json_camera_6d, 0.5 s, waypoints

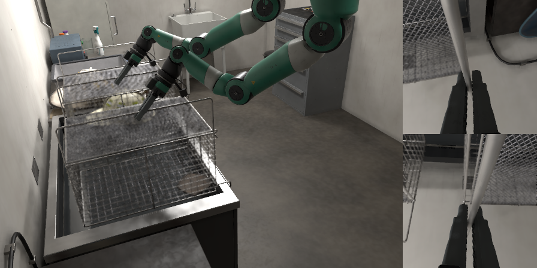R -358 -225 1488, -60 79 12, 33 38 -86, 6. L -211 -60 1171, -59 80 10, 33 35 -88, 6. Base. Camera 1686, -6 -87 -49
{"right": {"position": [-0.358, -0.225, 1.488], "rotation": [0.728, 0.476, 0.494, 0.334, 0.383, -0.861], "gripper": 0.006}, "left": {"position": [-0.211, -0.060, 1.171], "rotation": [0.739, 0.484, 0.468, 0.330, 0.346, -0.878], "gripper": 0.006}, "base": [0.000, 0.000, 0.000]}

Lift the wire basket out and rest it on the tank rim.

{"right": {"position": [-0.362, -0.226, 1.487], "rotation": [0.726, 0.473, 0.499, 0.342, 0.381, -0.859], "gripper": 0.040}, "left": {"position": [-0.215, -0.062, 1.170], "rotation": [0.736, 0.480, 0.477, 0.343, 0.343, -0.874], "gripper": 0.040}, "base": [0.000, 0.000, 0.000]}
